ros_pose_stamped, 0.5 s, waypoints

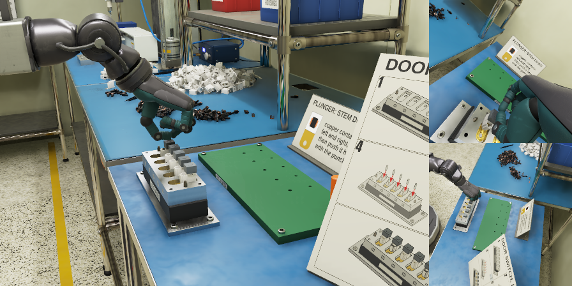R 699 -49 83, 0 0 -100, 100 0 0, 0, tips 17 41 102, 21 52 101, 7 33 77, -8 29 69, -17 30 62. Base. Camera 504 -839 368, 31 89 -34, 94 -34 -4
pose: {position: {x: 0.6989, y: -0.0488, z: 0.0830}, orientation: {x: 0.707, y: 0.707, z: -0.001, w: 0.001}}
gripper: {position: 0.0000}
thumb: {thumb_x: 0.0173, thumb_y: 0.0406, thumb_z: 0.1023}
index: {index_x: 0.0205, index_y: 0.0522, index_z: 0.1013}
middle: {middle_x: 0.0068, middle_y: 0.0330, middle_z: 0.0769}
ring: {ring_x: -0.0078, ring_y: 0.0288, ring_z: 0.0694}
little: {little_x: -0.0170, little_y: 0.0304, little_z: 0.0617}
base: {forward: 0.0000, left: 0.0000, turn_left: 0.000}

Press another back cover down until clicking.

pose: {position: {x: 0.6985, y: -0.0796, z: 0.0835}, orientation: {x: 0.707, y: 0.707, z: -0.001, w: 0.001}}
thumb: {thumb_x: 0.0180, thumb_y: 0.0416, thumb_z: 0.1025}
index: {index_x: 0.0205, index_y: 0.0509, index_z: 0.1012}
middle: {middle_x: 0.0067, middle_y: 0.0329, middle_z: 0.0758}
ring: {ring_x: -0.0082, ring_y: 0.0298, ring_z: 0.0671}
little: {little_x: -0.0162, little_y: 0.0306, little_z: 0.0621}
base: {forward: -0.0002, left: 0.0000, turn_left: 0.000}
